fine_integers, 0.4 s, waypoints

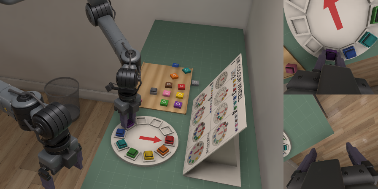R 349 -258 957, 0 0 -100, 0 -100 0, 94. L 293 129 832, 0 0 -100, -25 -97 0, 31. Base. Camera 790 -589 1641, -41 68 -61, 85 53 2
34895,-25841,95684,-31415,0,-1,9400,29325,12944,83163,-31173,3897,-36,3083,0,0,0

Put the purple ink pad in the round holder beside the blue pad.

34931,-25816,95665,-31415,1,-1,9400,29318,12927,83080,-31207,3903,-70,4583,7,-7,-2
